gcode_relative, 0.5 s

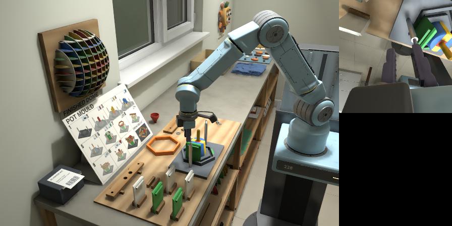R 342 -413 191, 0 0 -100, -83 -56 0, 25. Base. Camera 1232 -65 784, -80 -38 -45, -42 91 -2

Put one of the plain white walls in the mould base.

G91 G1 X83.5 Y-14.9 Z-51.0 A-0.1 B-0.3 C45.9 S24.9
